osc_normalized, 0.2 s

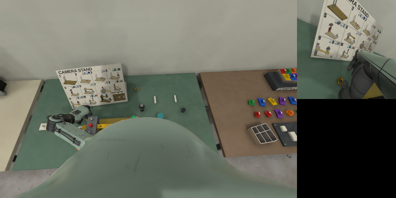R 479 415 48, 5 2 -100, 86 -51 3, 23, tips 22 27 129, 22 86 130, 8 53 89, -13 48 80. Base. Camera 95 -4 942, 49 -3 -87, -6 -100 0

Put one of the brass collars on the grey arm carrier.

[-0.006, -0.001, -0.078, -0.019, 0.035, 0.013, 0.60, 0.000, 0.000, 0.000, 0.000, 0.000, 0.000, 0.000, 0.000, 0.000, 0.000, 0.000, 0.000, 0.000, 0.000, 0.000]
